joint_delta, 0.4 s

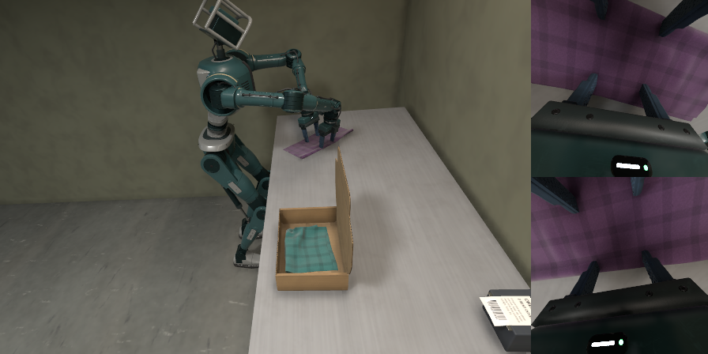R joints 88 16 -114 71 107 -65 -87, 501 -61 15, -13 13 -98, 69 72 0, 76. L joints 90 17 -115 99 76 -57 45, 431 6 16, 15 -13 -98, -69 -72 -1, 75. Torso joints 383. Base. Camera 388 -1544 828, -12 82 -56, 99 7 -11

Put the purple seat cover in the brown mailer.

R492501501497501505494490 L496496496496495501503490 T499 B500500500
